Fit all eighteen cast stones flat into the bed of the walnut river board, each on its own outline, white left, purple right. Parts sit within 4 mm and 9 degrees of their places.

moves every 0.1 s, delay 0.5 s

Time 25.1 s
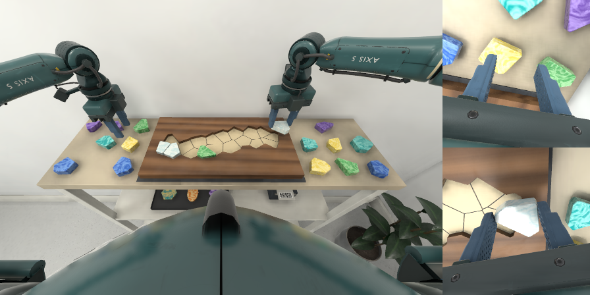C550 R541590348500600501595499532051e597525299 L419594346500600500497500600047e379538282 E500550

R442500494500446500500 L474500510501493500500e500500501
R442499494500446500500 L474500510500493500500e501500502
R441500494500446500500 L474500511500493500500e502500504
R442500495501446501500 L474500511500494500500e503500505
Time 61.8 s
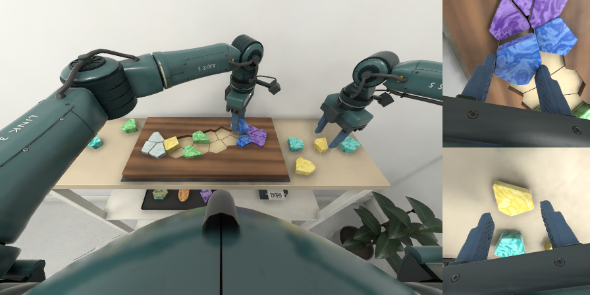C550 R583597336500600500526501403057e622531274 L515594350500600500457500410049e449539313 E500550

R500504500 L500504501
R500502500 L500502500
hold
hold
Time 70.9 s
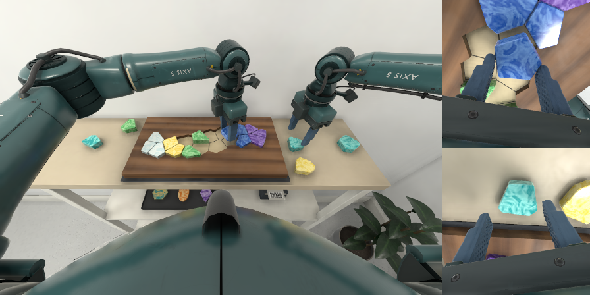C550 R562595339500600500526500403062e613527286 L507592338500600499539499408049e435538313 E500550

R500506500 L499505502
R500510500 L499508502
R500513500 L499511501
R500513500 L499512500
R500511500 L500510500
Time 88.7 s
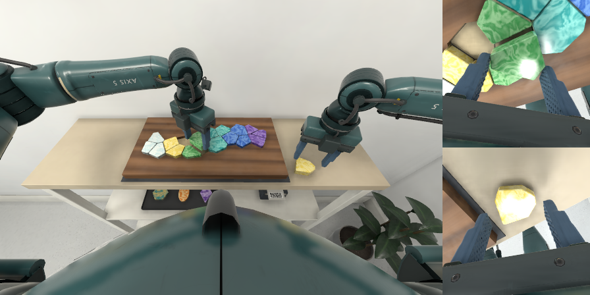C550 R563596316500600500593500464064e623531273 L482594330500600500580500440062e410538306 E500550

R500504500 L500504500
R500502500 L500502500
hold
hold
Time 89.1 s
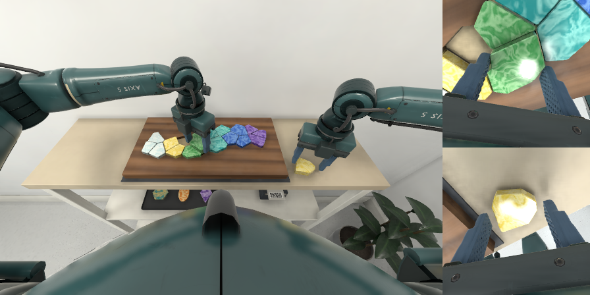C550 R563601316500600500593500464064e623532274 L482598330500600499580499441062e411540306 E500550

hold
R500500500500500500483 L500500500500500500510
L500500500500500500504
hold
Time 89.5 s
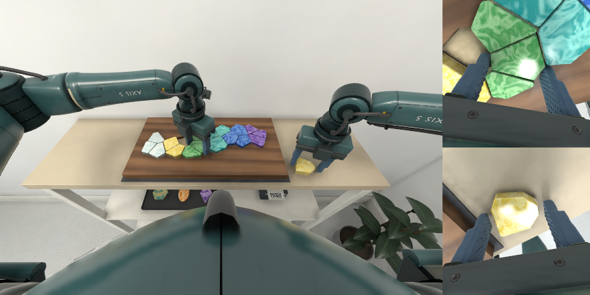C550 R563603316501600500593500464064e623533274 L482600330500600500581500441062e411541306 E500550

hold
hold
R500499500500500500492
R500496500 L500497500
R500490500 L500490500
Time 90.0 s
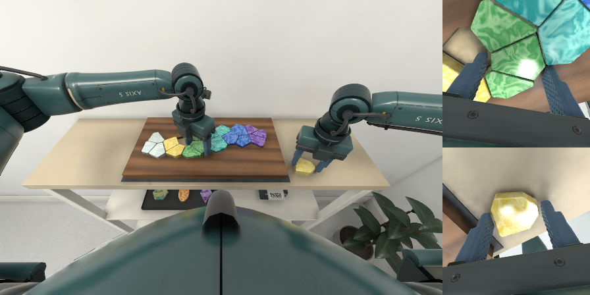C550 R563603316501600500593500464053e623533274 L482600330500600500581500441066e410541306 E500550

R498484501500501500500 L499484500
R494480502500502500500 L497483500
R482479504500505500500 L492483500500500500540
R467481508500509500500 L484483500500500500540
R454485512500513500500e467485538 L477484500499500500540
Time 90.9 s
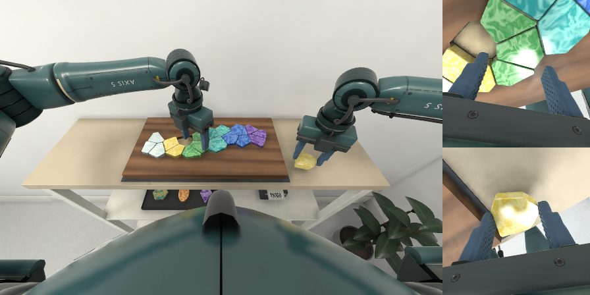C550 R558593317500600500591500459052e618529280 L480592330500600500580500441070e407537305 E500550

R436500515500518501500 L469485500
R437501516501517500500 L470486500
R438501516501517500500 L470486500e482492483
R437501516501518501500 L469486500500500500500
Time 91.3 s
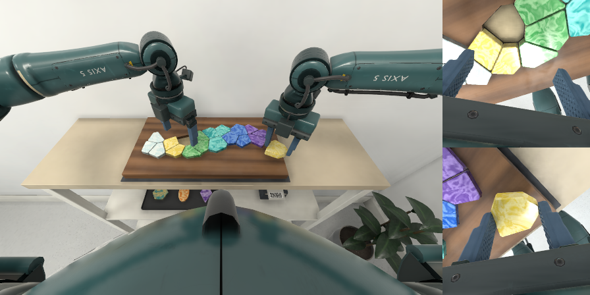C550 R534589324501600500579499439052e598523298 L468585331500600499580499441106e398534299 E500550

R437500517501518501500 L469486500
R442501516501516501500 L471487500
R448503514501515501500 L474488501
R461504511501512500500 L481491501
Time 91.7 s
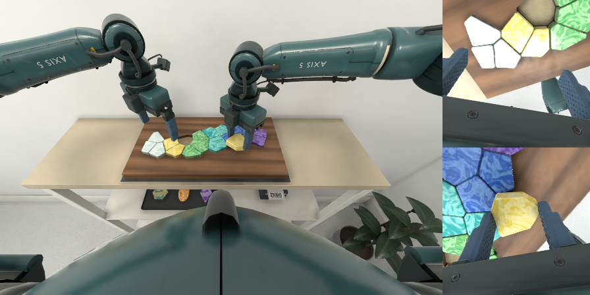C550 R506589331501600499561499421052e572523309 L455579331500600499580499440110e389531292 E500550

R478504507501506500500 L489495500
R491504504500503501500 L495498500
R498502502 L499499500
R500500501
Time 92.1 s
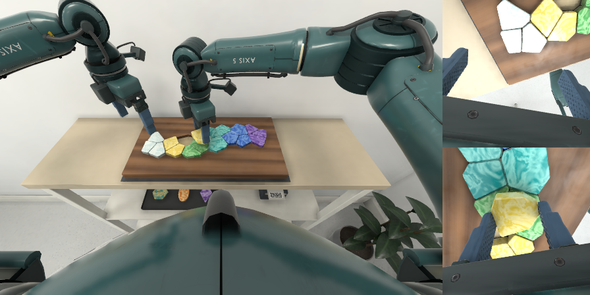C550 R480589338500600499539499408052e546526311 L442573331501600500580499440110e382530285 E500550

hold
hold
R501503501501500499500
R501507501
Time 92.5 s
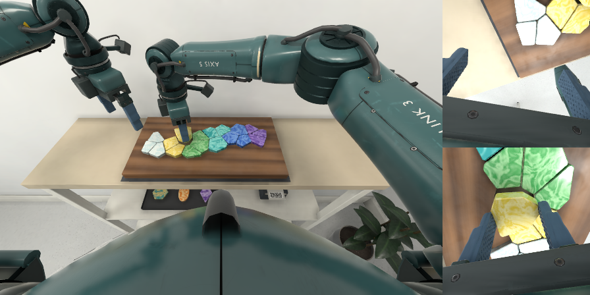C550 R471591340500600499530500405052e539528310 L437571332500600500580499440110e381530283 E500550

R500510500
R500510500
R500509500
R500508500
R500506501497500498500
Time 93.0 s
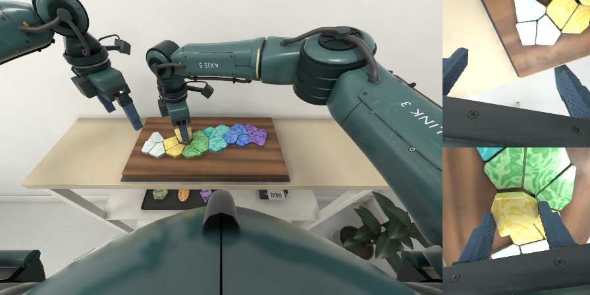C550 R471592340500600500530500405052e539529310 L438571332500600500580499441110e381530283 E500550

R499503501493500497500
R499502501492500498500
R500502501494500498500
L500500500
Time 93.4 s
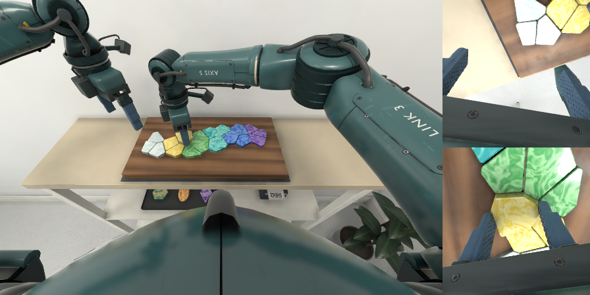C550 R471597340500600500530500405052e538531310 L438571332500600499580499441110e381530283 E500550

R500500500
hold
hold
R500500500500500500510
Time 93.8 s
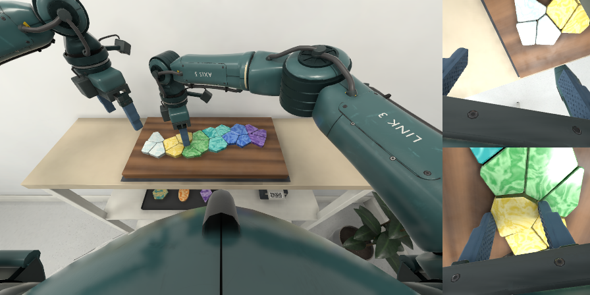C550 R471598341504599490530489405052e533534309 L438571332500600499580500441110e381530283 E500550

R500500500500500500504
hold
hold
R500497500
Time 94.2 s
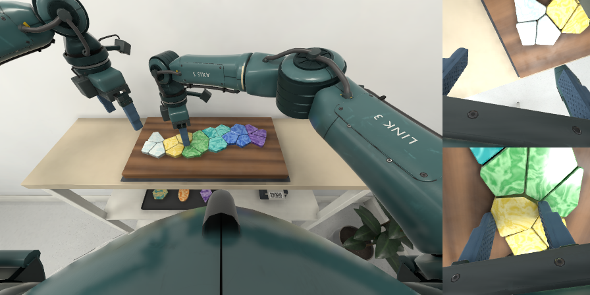C550 R471598341504599490530489405052e533534308 L438571332500600499580499440110e381530283 E500550

R500491500
R501486500
R504483499
R514479496501499501540
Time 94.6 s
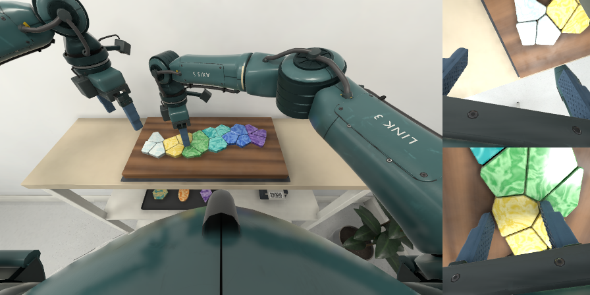C550 R471598341504599490530489405056e533534308 L438571332500600499580499441110e381530283 E500550

R526474493502498502540
R537470490503497502540
R545467487504497502540
R546468487504497501533
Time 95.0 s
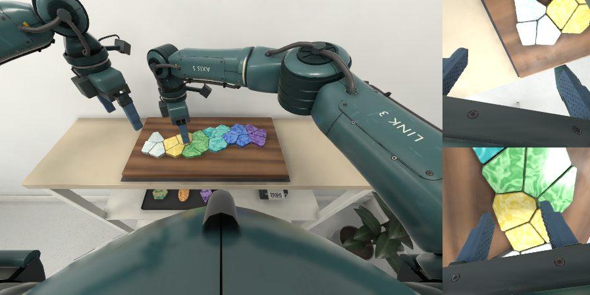C550 R472592340504599490530489405056e534531309 L438571332500600499580499441110e381530283 E500550

R542471488504497501500
R531478491502498501500
R518488494501499501500
R508495497
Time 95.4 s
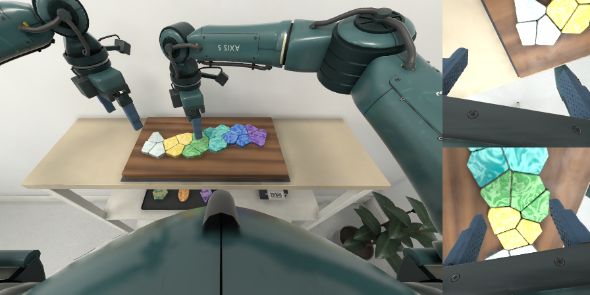C550 R486580336501600495534495406086e554521310 L438571332500600499580499441110e381530283 E500550

R503498499
hold
hold
hold
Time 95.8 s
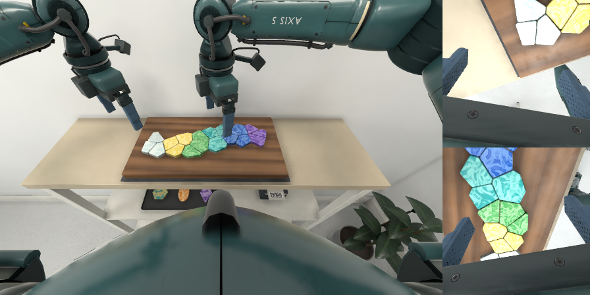C550 R500571332499600500537500407110e570515307 L437571332500600499580499441110e381530283 E500550

hold
hold
hold
hold
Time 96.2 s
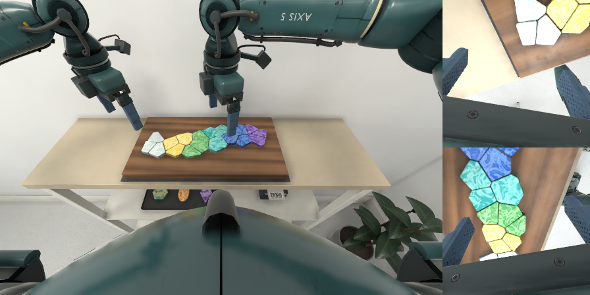C550 R501570332500600500537500407110e571515307 L437571332500600499580499441110e381530283 E500550

hold
hold
hold
hold
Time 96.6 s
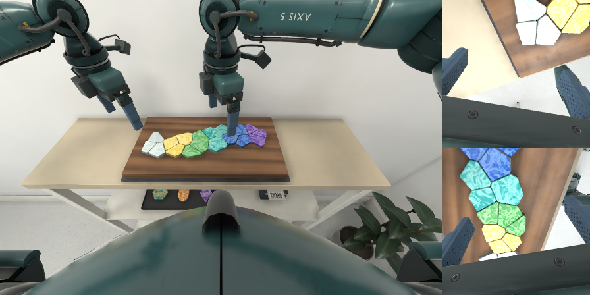C550 R501570332500600500537500407110e571515307 L438571332500600499580499441110e381530283 E500550

hold
hold
hold
hold
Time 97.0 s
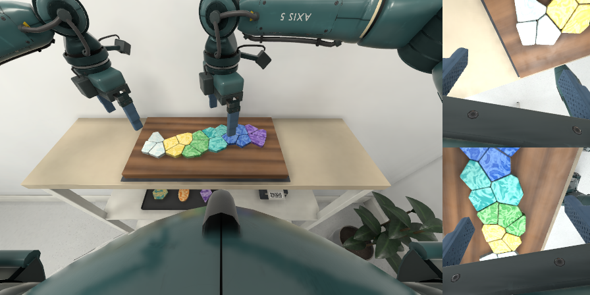C550 R501570332500600500537500407110e571515307 L438571332500600499580499441110e381530283 E500550

done
